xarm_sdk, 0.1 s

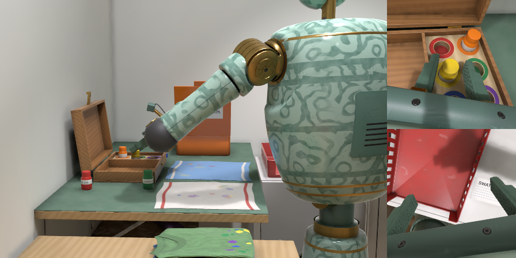R 402 -275 155, 25 0 -97, -1 -100 0, 110. L 519 407 66, 62 54 -56, 65 -76 -2, 37. Base. Camera -1120 1011 399, 88 -44 -15, -45 -90 0
right.set_servo_cartesian([401.7, -274.5, 154.6, -179.9, -14.6, -0.7])
right.set_gripper_position(850)
left.set_servo_cartesian([518.7, 406.5, 65.8, -178.0, -55.6, 38.7])
left.set_gripper_position(282)
base.move(0.0, 0.0, 0.0)

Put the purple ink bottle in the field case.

left.set_servo_cartesian([522.2, 404.1, 92.5, -177.6, -54.9, 36.9])
left.set_gripper_position(305)
base.move(-0.1, 0.1, 0.0)
